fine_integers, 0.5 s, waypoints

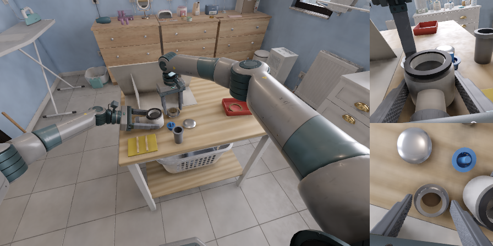R 767 -67 41, 0 -1 -100, -25 97 -1, 75. L 716 31 29, 6 -94 -34, -100 -7 0, 83. Camera 136 -14 593, 68 -13 -72, -18 -98 0
76689,-6703,4147,3915,-31167,108,7468,71640,3054,2922,15147,-14149,10672,8310

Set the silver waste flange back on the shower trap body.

76672,-6707,3656,3928,-31190,-17,3468,71641,3061,2896,15156,-14151,10656,7350
